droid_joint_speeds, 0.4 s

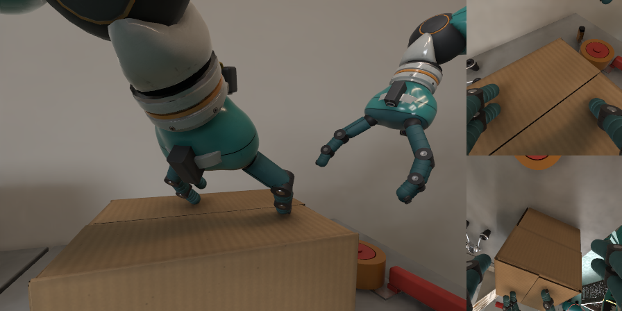R joints 37 110 -31 106 -46 65 -4, 398 -381 228, 16 47 -87, -96 -13 -25, 110, tips 0 -68 146, 12 58 147, -12 60 147. L joints 104 28 -81 113 -136 61 -19, 428 -174 212, 52 -55 -66, -77 -64 -7, 98, tips 0 58 146, 12 -57 147, -12 -57 147. Torso joints 471. Base. Camera 188 -42 287, 88 -47 -9, -47 -88 0

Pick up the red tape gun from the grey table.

[-0.01, -0.07, 0.01, -0.03, -0.33, 0.06, -0.48, 0.38, 0.000, 0.036, 0.001, 0.000, -0.036, 0.001, 0.000, -0.041, 0.000, 0.00, 0.00, 0.00, 0.00, 0.00, 0.00, 0.00, 0.25, 0.000, 0.000, 0.000, 0.000, 0.000, 0.000, 0.000, 0.000, 0.000, 0.000, 0.000, 0.000, 0.000]
